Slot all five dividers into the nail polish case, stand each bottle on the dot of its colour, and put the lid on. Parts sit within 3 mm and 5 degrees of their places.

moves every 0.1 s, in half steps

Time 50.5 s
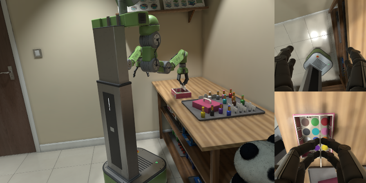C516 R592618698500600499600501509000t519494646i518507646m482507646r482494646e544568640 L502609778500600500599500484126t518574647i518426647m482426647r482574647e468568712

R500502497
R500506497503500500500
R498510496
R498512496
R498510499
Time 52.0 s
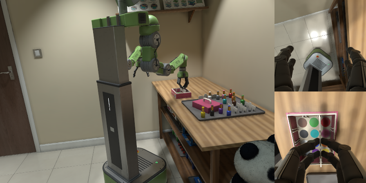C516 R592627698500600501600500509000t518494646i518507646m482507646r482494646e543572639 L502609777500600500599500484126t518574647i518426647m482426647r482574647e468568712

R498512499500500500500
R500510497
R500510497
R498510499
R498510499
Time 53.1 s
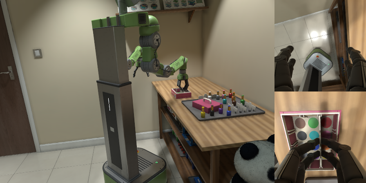C516 R592632698500600501600500509000t518494646i518507646m482507646r482494646e543575639 L502609777500600500599500484126t518574647i518426647m482426647r482574647e468568712

R500502497t500506497i500491496m500491496r500508496
R500500497t500501500i500499500m500499500r500501500
R500498497t500499500i500501500m500501500r500499500
R498494499t500499500i500501500m500502500r500499500
Rt500498500i500502500m500502500r500498500
Rt500497500i500502500m500502500r500498500
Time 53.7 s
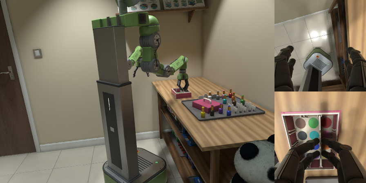C516 R592631698500600501600500509003t518491647i518510647m482510646r482491646e543575639 L502609778500600500599500484126t518574647i518426647m482426647r482574647e468568712

Rt500495500i500505500m500505500r500495500
Ri500504500m500504500r500495500
Rt500497500
R500496497
R500480497t500499500
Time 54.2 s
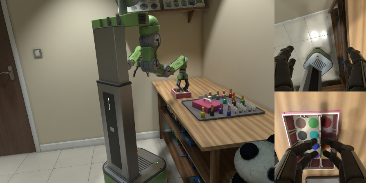C516 R592630698500600501600500509012t518486647i518514647m482514646r482486647e543575639 L502609778500600500599500484126t518574647i518426647m482426647r482574647e468568712

R500460497500498500500
R501444496498490499500
R502438494496482499500
R508448486496472499500
R517464475493466499500
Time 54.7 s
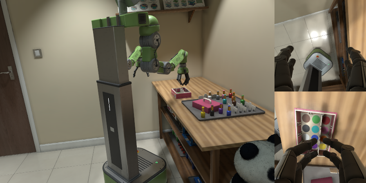C516 R593617696501600498597499525012t518486647i518514647m482514646r482486647e543570639 L502609778500600500599500484126t518574647i518426647m482426647r482574647e468568712

R523480467491464498500
R526488464492464497500
R526494460494464498500
R525496459494464498500
R525498459494462495500
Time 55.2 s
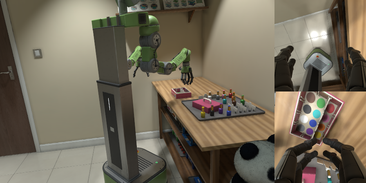C516 R600615686505600493583500555012t518486647i518514647m482514646r482486647e545570637 L502609777500600500599500484126t518574647i518426647m482426647r482574647e468568712

R525500461494462495500
R525500461494464495500
R526498460495464493500
R525500459495464493500
R526500460495464493500
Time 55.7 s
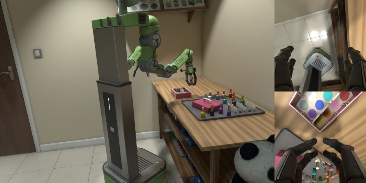C516 R607615676513599491560500580012t518486647i518514647m482514646r482486647e544575633 L502609777500600500599500484126t518574647i518426647m482426647r482574647e468568712

R525500461495464493500
R525498461495464493500
R524498460496462492500
R525500459496462492500
R525500459496464492500
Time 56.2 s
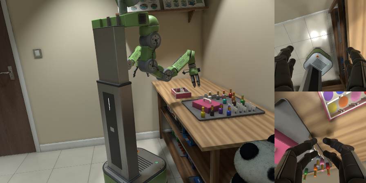C516 R615615666521597493530500595012t518486647i518514647m482514646r482486647e543580628 L502609777500600500599500484126t518574647i518426647m482426647r482574647e468568712

R525500461498464493500
R525502461499464492500
R526504460499464492500
R522506462499466492500
R520510468501470493500
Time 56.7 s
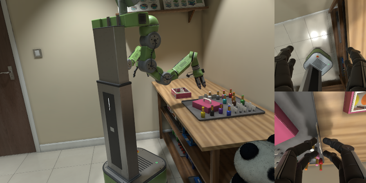C516 R622616656529596501498500600012t518486647i518514647m482514646r482486647e541585623 L502609777500600500599500484126t518574647i518426647m482426647r482574647e468568712

R512512479499476494500
R506512489500484497500
R501506496
Re502514501
hold
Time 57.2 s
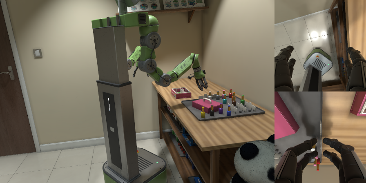C516 R623618654530595504488500599012t518486647i518514647m482514646r482486647e540587621 L502609777500600500599500484126t518574647i518426647m482426647r482574647e468568712

R498500499
hold
R498502499
R499516502
R499534504498502499500
R500550503
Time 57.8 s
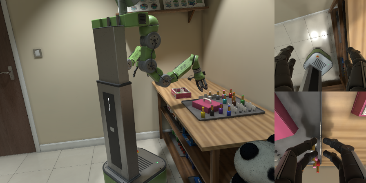C516 R623622655531595503489500599012t518486647i518514647m482514646r482486647e539589621 L502609777500600500599500484126t518574647i518426647m482426647r482574647e468568712

R499556502
R498548499
R498536499
R498518499
hold
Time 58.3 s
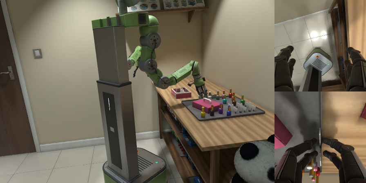C516 R623633655531595503490501599012t518486647i518514647m482514646r482486647e537591620 L502609777500600500599500484126t518574647i518426647m482426647r482574647e468568712

hold
hold
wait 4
R500500500502502501500t500505500i500495500m500495500r500505500
R500502500
Rt500505500i500495500r500505500
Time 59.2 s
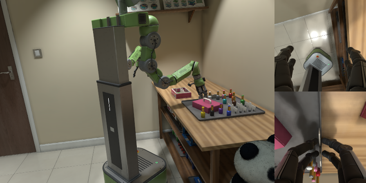C516 R623634655530595503490500600005t518490647i518510647m482511647r482490647e537591620 L502609777500600500599500484126t518574647i518426647m482426647r482574647e468568712

R498502499t500505500i500494500m500495500r500505500
Rt500505500i500494500m500495500r500505500
Rt500501500i500498500m500495500r500505500
Rt500503498i500495497m500496498r500505498
Rt500508496i500488494m500490495r500511495
R498496499t500512494i500483491m500484491r500516491
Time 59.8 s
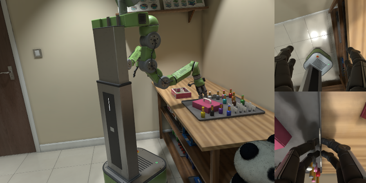C516 R623634655530595503490500600000t518493647i518507647m482508647r482493647e537591620 L502609777500600500599500484126t518574647i518426647m482426647r482574647e468568712

R498476499r500516491
R498452499
R498422499r500515492e518488509 Le502498501
R497404500500502500500e523480513
R489418514500516500500e519478518
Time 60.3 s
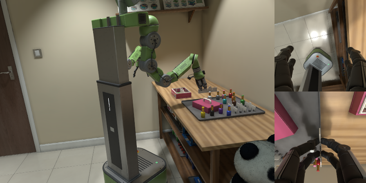C516 R623617656531595503492500600000t518493646i518507646m482507646r482493646e540589621 L502608777500600500599500484126t518574647i518426647m482426647r482574647e468567712

R477444530500530500500
R465470541500538500500
R461482546500538500500
R460492548500538500500
R459496549502538501500
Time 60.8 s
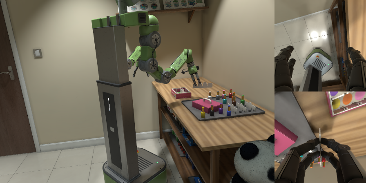C516 R614611667530595492526500597000t518493646i518507646m482507646r482493646e540584627 L502609778500600500599500484126t518574647i518426647m482426647r482574647e468567711

R459500549502538501500
R462498549502538501500
R462498549500540500500
R460498548502540501500
R460500548502538501500
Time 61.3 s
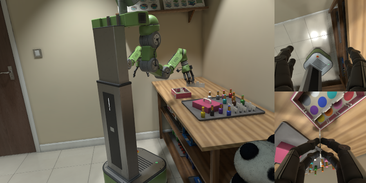C516 R603611680526595482558500582000t518493646i518507646m482507646r482493646e540577635 L502609778500600500599500484126t518574647i518426647m482426647r482574647e468567711

R460500548502538501500
R460498548502538501500
R462498549500540500500
R462498549500540500500
R460498548503538500500
